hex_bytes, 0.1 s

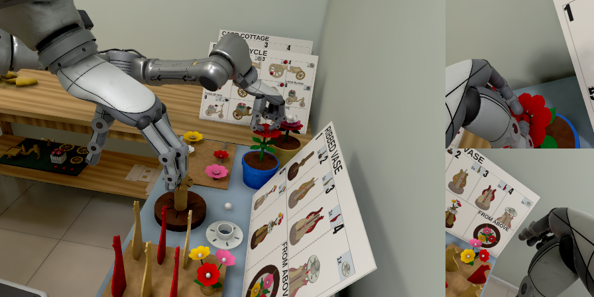R -97 265 372, 0 100 0, 97 0 -24, 104, tips 9 -10 133, 25 112 135, 7 113 135, -11 113 131. L 156 420 788, 5 100 -5, -96 3 -27, 3, tips 17 -37 122, 18 -65 124, 7 -47 72, -11 -45 64. Camera 594, 5 53 85, 100 -9 0

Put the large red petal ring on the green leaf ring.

8008008008008008000008008008008008008008008008008008008007FE802827800800800FFF800800800800800800800800800800800800
